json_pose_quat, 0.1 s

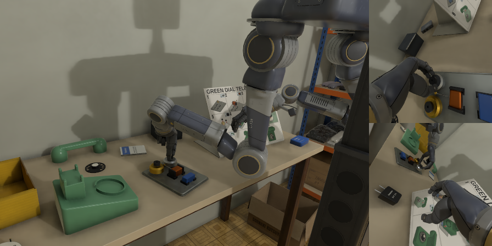R 331 -41 113, 30 20 -93, 36 88 30, 63, tips 14 7 125, 24 85 125, 6 86 126, -9 40 66, -21 39 59. L 400 276 54, -1 0 -100, -74 67 1, 25, tips 15 -26 124, 24 -66 125, 6 -66 125, -10 -41 57, -22 -42 51. Base. Camera -301 748 489, 75 -57 -34, -59 -81 5
{"right": {"position": [0.331, -0.041, 0.113], "rotation": [0.126, 0.206, 0.962, 0.131], "gripper": 0.063, "thumb": [0.014, 0.007, 0.125], "index": [0.024, 0.085, 0.125], "middle": [0.006, 0.086, 0.126], "ring": [-0.009, 0.040, 0.066], "little": [-0.021, 0.039, 0.059]}, "left": {"position": [0.400, 0.276, 0.054], "rotation": [0.005, 0.404, -0.915, -0.004], "gripper": 0.025, "thumb": [0.015, -0.026, 0.124], "index": [0.024, -0.066, 0.125], "middle": [0.006, -0.066, 0.125], "ring": [-0.010, -0.041, 0.057], "little": [-0.022, -0.042, 0.051]}, "base": [0.000, 0.000, 0.000]}

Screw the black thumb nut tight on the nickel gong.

{"right": {"position": [0.330, -0.041, 0.113], "thumb": [0.015, 0.007, 0.125], "index": [0.024, 0.086, 0.125], "ring": [-0.010, 0.040, 0.066], "little": [-0.021, 0.040, 0.060]}, "left": {"position": [0.399, 0.276, 0.054], "rotation": [0.002, 0.591, -0.807, -0.005], "thumb": [0.016, -0.027, 0.124], "index": [0.024, -0.067, 0.125], "little": [-0.021, -0.042, 0.051]}}
